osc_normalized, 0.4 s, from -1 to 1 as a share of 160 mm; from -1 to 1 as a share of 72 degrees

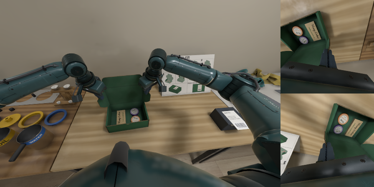R 484 -118 189, 24 9 -97, -48 88 -4, 2. L 484 128 189, 24 -10 -97, 51 86 4, 2. Base. Head -10 43. Camera 111 -15 535, 72 -13 -68, -18 -98 0

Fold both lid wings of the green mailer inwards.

[-0.130, 0.112, -0.059, 0.063, -0.129, -0.387, 1.00, -0.133, -0.107, -0.057, -0.064, -0.127, 0.388, 0.99, 0.000, 0.000, 0.000, 0.000, 0.000]
